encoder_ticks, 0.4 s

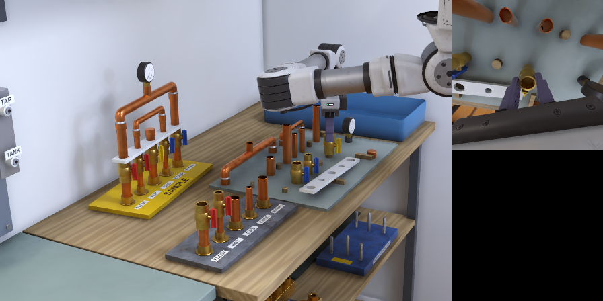R joints -20 80 94 110 100 90 65, 618 -271 71, 0 0 -100, 42 -91 0, 28. Torso joints 683. Base. Camera -157 1541 756, 49 -80 -34, -86 -51 -4
1818,2962,3113,3301,3190,3071,2787,28,683,0,0,2048

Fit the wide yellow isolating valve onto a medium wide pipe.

1731,2992,3067,3372,3142,3111,2810,0,682,0,0,2048
